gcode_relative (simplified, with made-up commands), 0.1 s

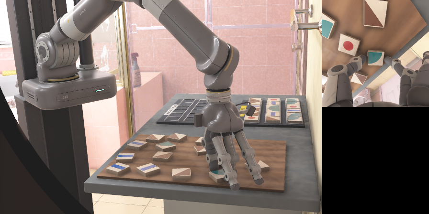R 728 138 32, 2 -1 -100, 97 -25 2, 52, tips 0 -39 176, 30 124 157, 0 36 178, -30 123 158. Base. Camera 1471 -527 472, -80 53 -26, 57 82 -6

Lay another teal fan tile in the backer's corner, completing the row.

G91 G1 X0.0 Y0.0 Z0.0 A0.0 B0.0 C0.0 S48.6
M100 (thumb) 0.0 2.7 0.0
M100 (middle) 0.0 -3.2 0.0
